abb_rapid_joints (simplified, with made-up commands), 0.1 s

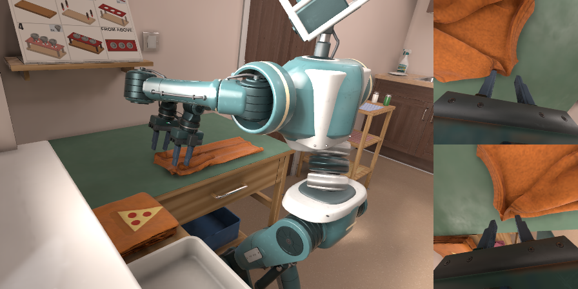R joints 75 -21 -92 68 76 -74 91, 340 251 56, 0 24 -97, -3 -97 -24, 40. L joints 90 39 -107 90 81 -84 -128, 499 248 54, 1 24 -97, 3 97 24, 40. Torso joints 355. Base. Camera -413 746 516, 69 -60 -39, -63 -77 7
T_ROB_R: MoveAbsJ [74.7,-21.3,-92.3,68.2,75.7,-74.0,91.4], v10, fine, tool0;
T_ROB_R: g_MoveTo 39.6;
T_ROB_L: MoveAbsJ [89.8,39.0,-106.8,90.4,80.6,-84.0,-128.3], v10, fine, tool0;
T_ROB_L: g_MoveTo 39.8;
Set_torso [355.0];
Set_base [0.0,0.0,0.0];

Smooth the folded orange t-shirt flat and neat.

T_ROB_R: MoveAbsJ [76.8,-21.2,-90.6,69.5,77.0,-77.0,92.2], v150, fine, tool0;
T_ROB_L: MoveAbsJ [91.4,39.7,-105.2,91.2,82.5,-85.7,-128.5], v150, fine, tool0;
Set_base [0.1,0.2,0.0];
